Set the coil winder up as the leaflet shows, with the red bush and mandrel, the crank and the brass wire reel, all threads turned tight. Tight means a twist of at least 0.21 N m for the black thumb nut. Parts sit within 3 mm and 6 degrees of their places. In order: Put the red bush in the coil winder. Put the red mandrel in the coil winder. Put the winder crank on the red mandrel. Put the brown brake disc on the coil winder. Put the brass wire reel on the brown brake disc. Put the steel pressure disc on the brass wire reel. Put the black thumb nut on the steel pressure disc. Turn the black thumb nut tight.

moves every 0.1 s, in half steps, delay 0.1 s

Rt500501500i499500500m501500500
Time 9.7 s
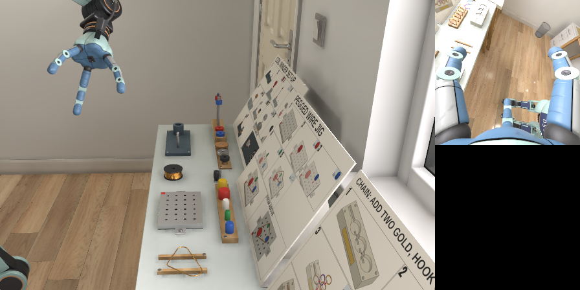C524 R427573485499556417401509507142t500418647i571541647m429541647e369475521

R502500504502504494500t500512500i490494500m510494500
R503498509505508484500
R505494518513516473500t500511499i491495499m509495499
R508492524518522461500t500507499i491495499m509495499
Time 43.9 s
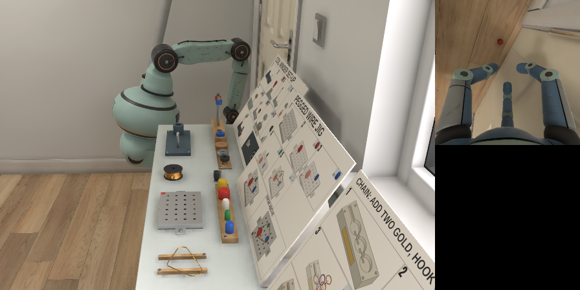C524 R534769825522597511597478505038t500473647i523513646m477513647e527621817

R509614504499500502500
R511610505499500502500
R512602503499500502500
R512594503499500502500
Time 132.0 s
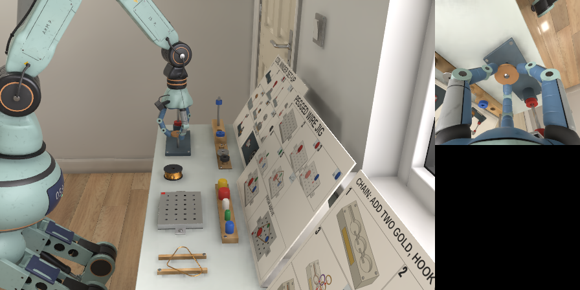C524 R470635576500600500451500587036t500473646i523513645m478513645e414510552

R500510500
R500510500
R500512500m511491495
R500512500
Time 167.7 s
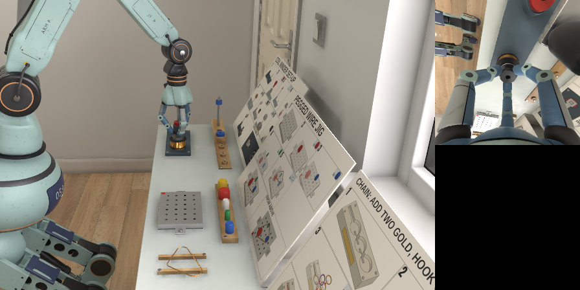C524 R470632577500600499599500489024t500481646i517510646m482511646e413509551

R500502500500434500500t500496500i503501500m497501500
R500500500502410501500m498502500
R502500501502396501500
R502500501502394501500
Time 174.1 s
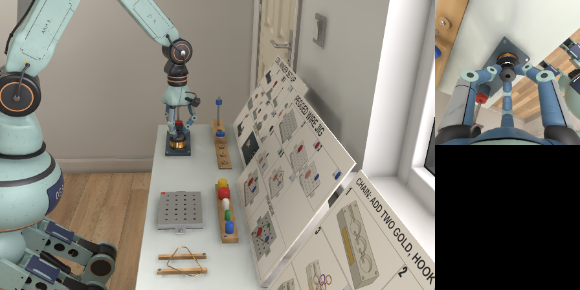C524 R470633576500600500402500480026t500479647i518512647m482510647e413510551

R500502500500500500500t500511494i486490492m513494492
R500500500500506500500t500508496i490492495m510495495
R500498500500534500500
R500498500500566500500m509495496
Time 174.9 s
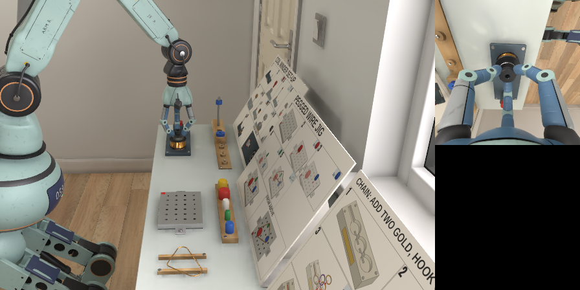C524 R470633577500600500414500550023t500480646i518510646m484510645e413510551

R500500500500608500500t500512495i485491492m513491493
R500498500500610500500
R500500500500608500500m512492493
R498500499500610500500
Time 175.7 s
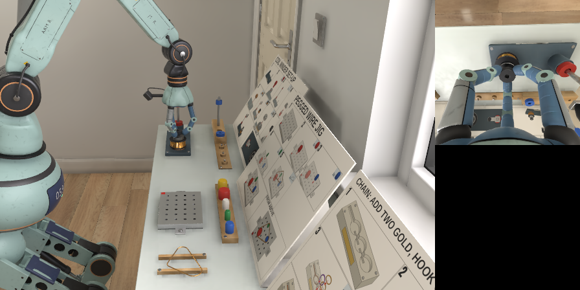C524 R471633576500600500555500583023t500480646i517510646m484510645e414510551

R499498502500608500500
R499500502500608500500
R499500502500600500500
R499498502500582500500t500509496i490493495m510494495
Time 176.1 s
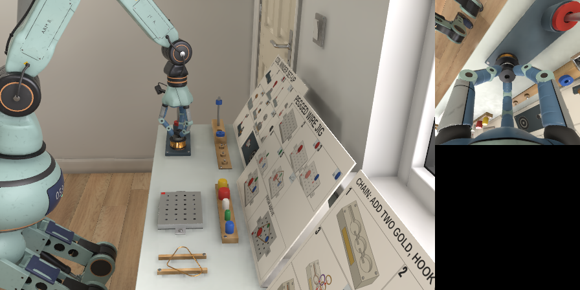C524 R470633576500600500598500519023t500480646i516510646m483510645e413510551

R499498502500548500500t500503499i497497499m503498499
R499500502500510500500t500499500i501500500m499500500
R499500502500468500500t500496500i503501500m498501500
R499500502500434500500t500496500i503501500m498501500
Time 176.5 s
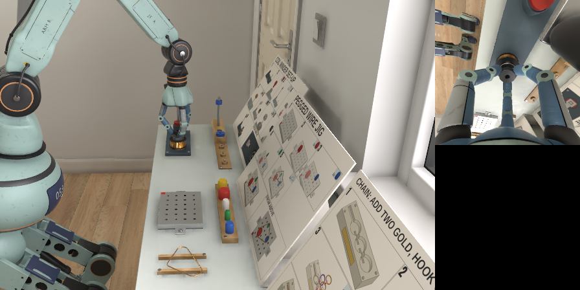C524 R470633576500600500600500494026t500479646i517511646m481510646e413510551

R500500500500412500500
R500500500502398501500
R500500500502394501500
R500500500500392500500
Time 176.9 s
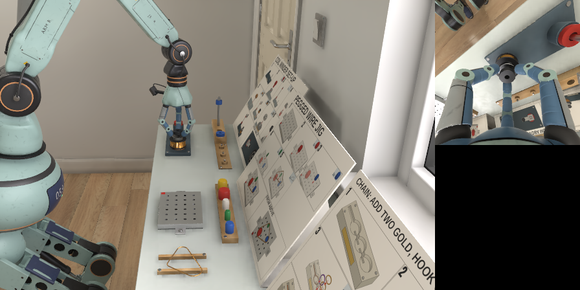C524 R470633577500600501582500558031t500476646i520512646m480511646e413510551

R500500500500390500500i501501500
R500500500500392500500t500499500m499501500
R500500500500390500500i502501500m498501500
R500500500500392500500
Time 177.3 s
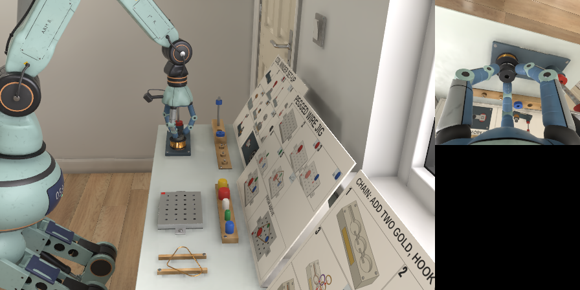C524 R470633576500600500513500599032t500475646i521513646m479512646e414510551

R500500500500392500500t500499500
R500500500500392500500
R500500500500390500500
R500500500500392500500
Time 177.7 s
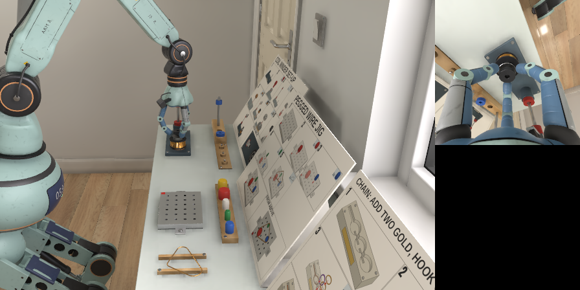C524 R470633576499600500437500578035t500474646i522513646m478512646e414510551

R500500500500392500500
R500500500500394500500t500505500i496497500m504498500
R500500500502402501500t500511500i490494500m510495500
R500500500502418501500t500509500i493496500m507496500
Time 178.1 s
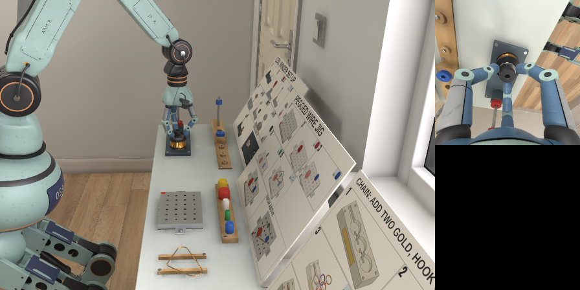C524 R470633577500600499400500509031t500476646i521512646m479512646e414510551

R500500500501452498500t500502499i496498498m504498498
Rt500506496i491493494m508495495
R500500500500498500500t500509495i488490492m512493493
Rt500507496i491492494m508495495
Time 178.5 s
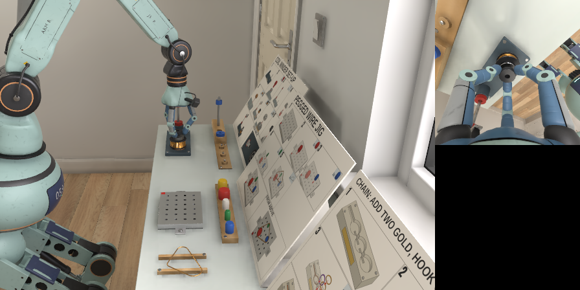C524 R470633576500600500402500480024t500479646i517511646m483509646e413510551

Ri491493495m508496496
R502498501500506500500i492493495
R502498501500534500500
R502498501500566500500t500507497i491492495m509495496
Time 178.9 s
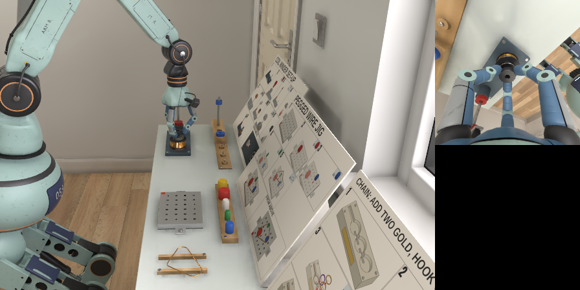C524 R470633576500600500401500485024t500480645i518511646m484510645e414510551

R500498500500588500500t500508497i488492494m509493495
R500498500500604500500t500510496i486492493m510491494
R500498500500608500500i485492492m511491493
R500498500500608500500
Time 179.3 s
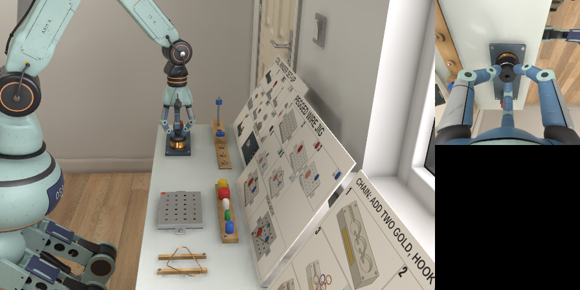C524 R470633577500600500414500551023t500480646i518510646m484510645e414510551

R500498500500608500500
R500498500500608500500t500511495i486492493m510491494
R500498500499608502500
R500498500499608502500
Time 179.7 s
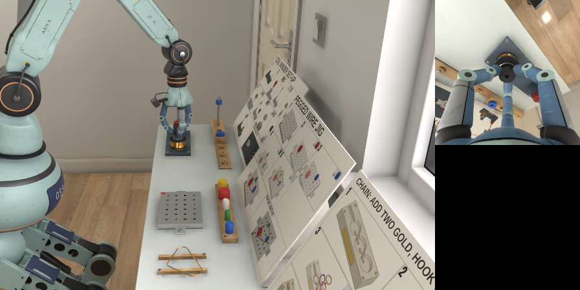C524 R470633577500600500477500597023t500480646i517510646m484510645e414510551

R500498500500610500500
R498498499500606500500
R498498499500610500500
R498498499500610500500
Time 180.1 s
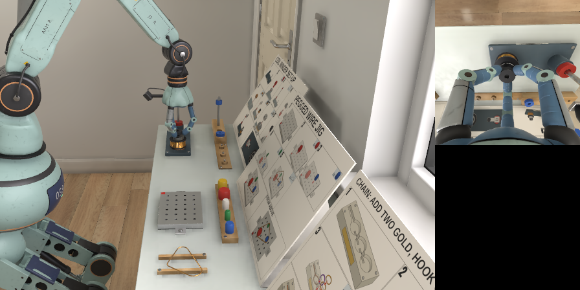C524 R470633576500600500555500583023t500480646i517510645m484510645e414510551

R498498499500606500500
R499498502500606500500
R499498502500598500500
R499498502500582500500t500508496i491493495m508493495
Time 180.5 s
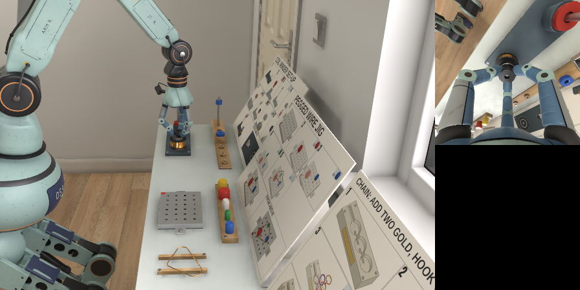C524 R470633576500600500598500519023t500480646i517510645m484510645e414510551

R499498502500548500500t500503499i497498499m503498499
R499498502500510500500t500499500i501500500m500501500
R499498502500468500500t500497500i503501500m498502500
R499498502500434500500t500497500i503501500
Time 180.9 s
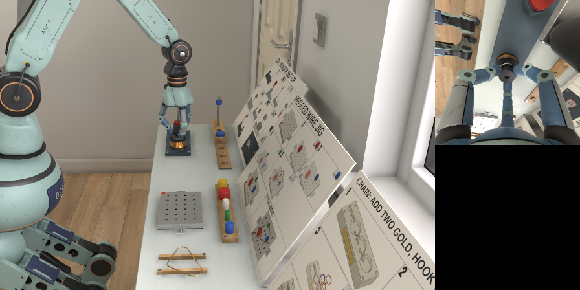C524 R470633576500600500600500494026t500479646i518511646m482511646e414510551

R500500500500412500500
R500500500500396500500
R500500500502394501500
R500500500500390500500
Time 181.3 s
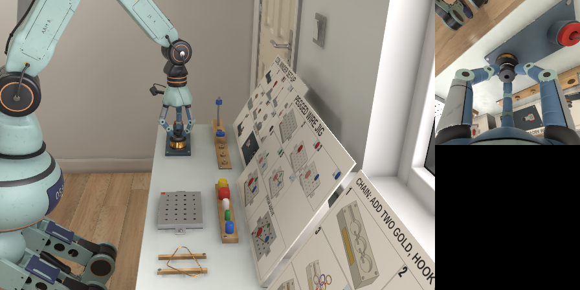C524 R470633577500600500581500558030t500476646i520512646m481512646e413510551

R500500500500392500500t500499500i501501500m498500500
R500500500500390500500m497501501
R500500500500392500500t500498501i502501501
R500500500500392500500
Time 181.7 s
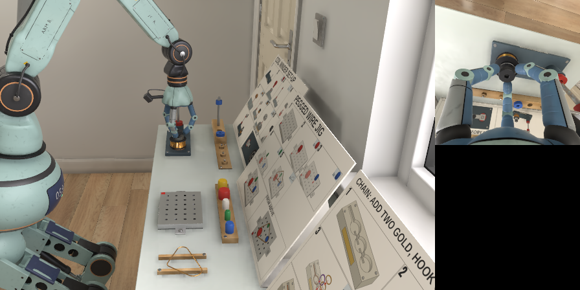C524 R470633577500600500513500599033t500475646i521512646m479512646e414510551

R500500500500394500500
R500500500500392500500
R500500500500392500500
R500500500500390500500
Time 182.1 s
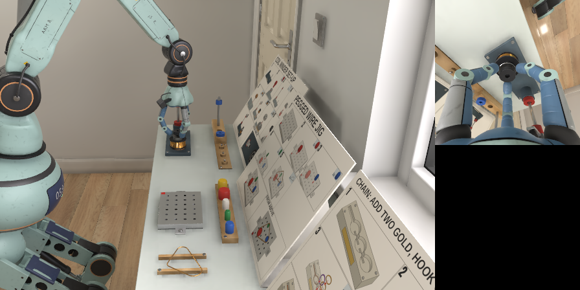C524 R470633577500600500438500578035t500474647i522513647m478513646e414510551

R500500500500392500500
R500500500500392500500t500506500i494497500m505497500
R500500500500404500500t500504499i498499499m501499499
R500500500501418498500t500506498i492495497m507496497
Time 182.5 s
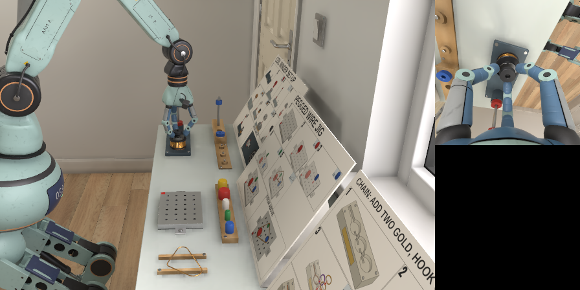C524 R470633577499600500400500509030t500477647i520512647m480512647e414510551

R500500500501452498500t500505500i499499500m504498500
R500500500500484500500t500499500i501500500m507496501
R500500500t500503499i496497498m502499499
Rt500506497i490493495m507496496
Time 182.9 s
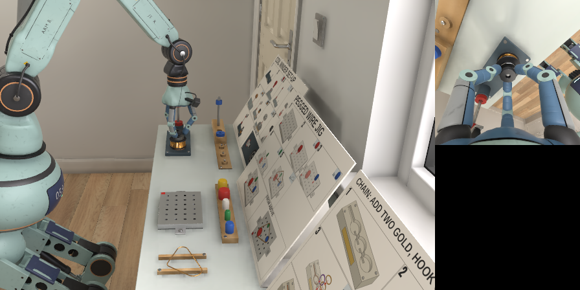C524 R470633577500600500402500479026t500478647i520512647m483510647e414510551

R500500500500506500500t500511495i486491493m510494493
R500500500500534500500t500508496i490494495m508496495
R500500500500566500500t500507497
R500500500500590500500m507496496
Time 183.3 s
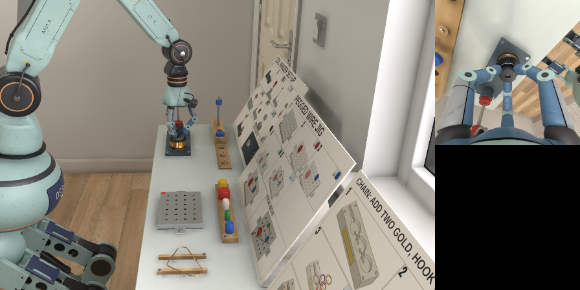C524 R470633577500600500400500496024t500480646i518510646m484510645e414510551

R500500500500604500500t500508497i489494495m508495496
R500498500500608500500t500509496i487494494m510494495
R500498500500610500500t500510495i486493493m511493494
R500500500500608500500t500511495i485492493m512493494
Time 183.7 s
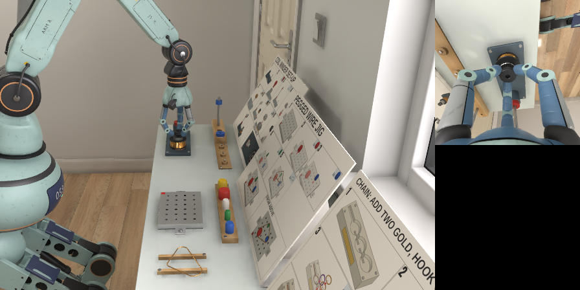C524 R470633576500600500425500567024t500480646i518510646m484509645e414510551

R499500502500610500500
R499498502500608500500
R499498502500610500500
R499500502500608500500
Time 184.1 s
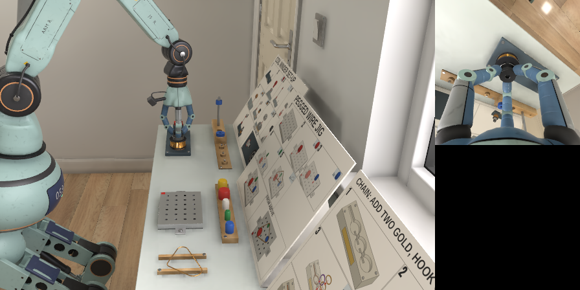C524 R470633576500600500497500600023t500480646i517510646m483509645e414510551

R499500502500610500500
R500498500500608500500
R500498500500608500500
R499500502500608500500
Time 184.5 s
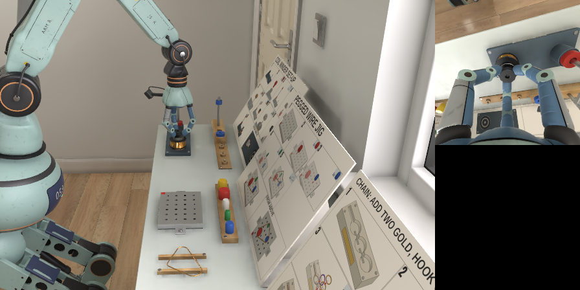C524 R470633576500600500571500571023t500480646i517510646m483509645e414510551

R499500502500606500500
R499500502500596500500
R502500501500582500500t500508497i490494496m510495495
R502498501500548500500t500503499i497498499m504498499
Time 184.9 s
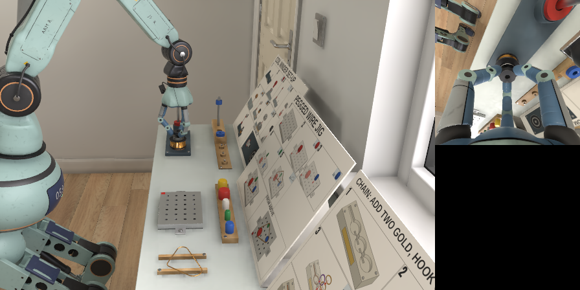C524 R470633576500600500600500503023t500480646i517510646m483509645e414510551

R499498502500512500500t500499500i501501500m499501500
R499500502501468498500t500497500i502502500m497502500
R500500500501434498500
R500500500500410500500
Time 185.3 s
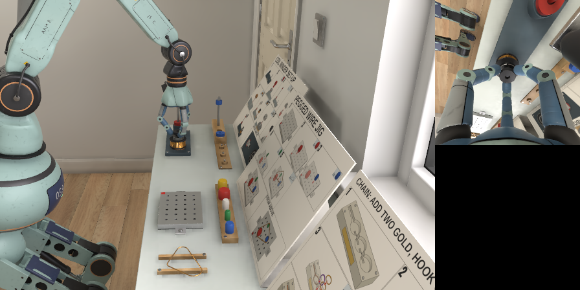C524 R470633576500600500600500506028t500477646i518511646m480510646e413510551

R502500501500398500500i501500500
R502500501500394500500
R500500500500392500500t500499500i502501500m499501500
R500500500500392500500i502501500
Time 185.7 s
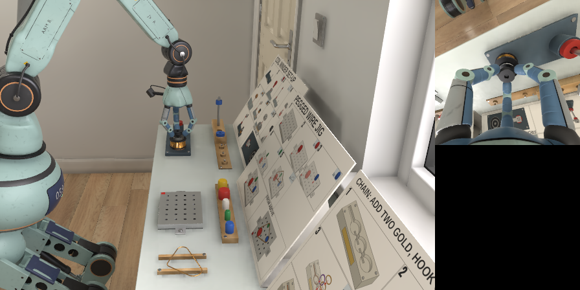C524 R470633577500600500568499573030t500476646i519512646m480511645e414510551

R500500500500390500500i502501500m499501501
R500500500500390500500t500499500m499501501
R498500499500392500500t500499501m499501501
R498500499500392500500i501500501
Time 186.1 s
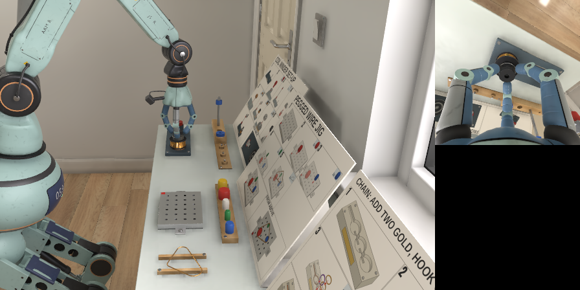C524 R470633577500600501493499600034t500475646i521513646m478512646e414510551

R500500500500392500500
R502500501500392500500
R500500500500392500500
R500500500500390500500
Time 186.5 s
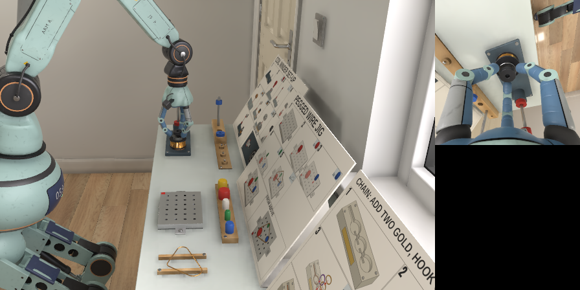C524 R470633577499600500423499564035t500474647i522513647m478512646e414510551

R500500500500392500500t500507500i494497500m505497500
R500500500501402498500t500504499i497499499m502499499
R500500500501418498500t500506497i492495496m507496497
R500500500500450500500t500501499i495497499m504498500
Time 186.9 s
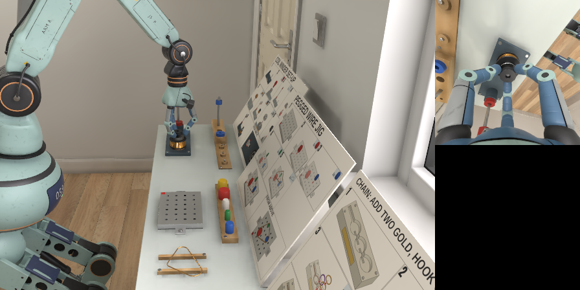C524 R470633577500600500400500494028t500479647i519511647m481511646e414510551

R500500500t500499500i501500500m499501501
Rt500504499i495496498m505499498
Rt500509497i488493494m511495494
R500500500500506500500t500512495i484490492m515492492
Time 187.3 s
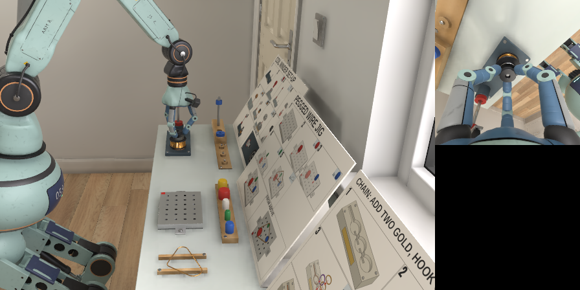C524 R470633576500600500402500480025t500480646i518511646m482510646e414510551

R500500500500534500500
R500500500500566500500t500506497i490493495m509496496
R500500500500590500500i490494495
R500500500500602500500t500507497i489494494m509495496
